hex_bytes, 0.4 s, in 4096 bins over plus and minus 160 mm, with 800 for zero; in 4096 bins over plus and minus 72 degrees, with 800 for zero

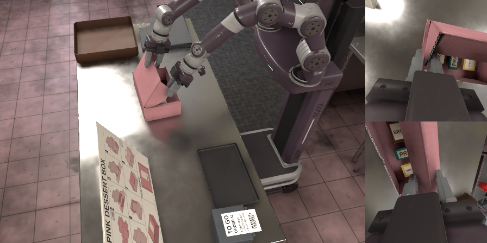R -122 905 1103, -28 95 -16, -90 -31 -30, 39. L -47 937 969, -56 81 -18, -30 0 95, 17. Base. Camera 1086, 1 76 65, 100 -1 0

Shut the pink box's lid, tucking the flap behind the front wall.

7F68047FB7FB8038018E37CD5085718037037FCAB7800800800
